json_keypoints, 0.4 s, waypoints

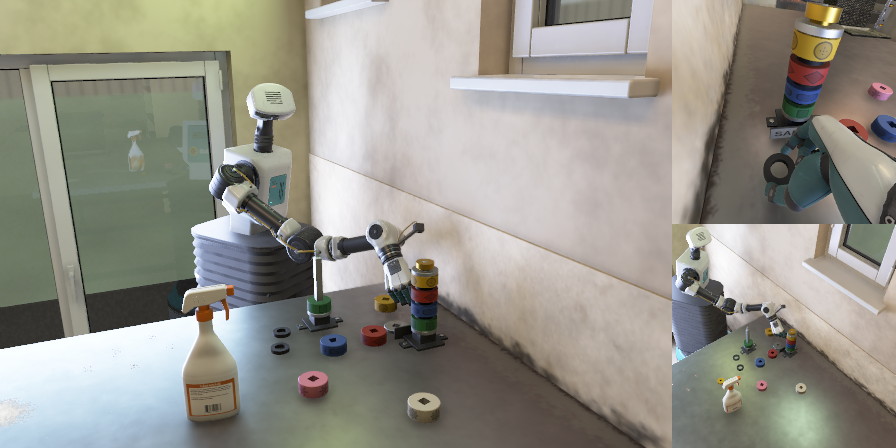R 771 -197 43, 42 22 -88, 48 -88 1, 27, tips 16 16 124, 15 72 125, 6 44 67, -10 41 60, -21 40 54. Base. Camera 1416 -1449 665, -57 78 -27, 81 58 -3
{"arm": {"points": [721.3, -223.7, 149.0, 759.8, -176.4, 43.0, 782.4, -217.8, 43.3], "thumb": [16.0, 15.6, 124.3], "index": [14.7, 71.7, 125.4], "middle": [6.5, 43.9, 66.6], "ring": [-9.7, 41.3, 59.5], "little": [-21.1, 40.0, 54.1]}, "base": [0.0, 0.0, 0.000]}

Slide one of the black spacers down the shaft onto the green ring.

{"arm": {"points": [700.9, -262.2, 207.3, 736.7, -215.3, 101.6, 755.8, -241.6, 101.4], "thumb": [16.6, 22.1, 123.7], "index": [15.6, 66.5, 125.3], "middle": [6.0, 43.9, 67.5], "ring": [-9.8, 41.3, 60.0], "little": [-20.7, 40.0, 54.3]}, "base": [0.1, -0.1, 0.000]}
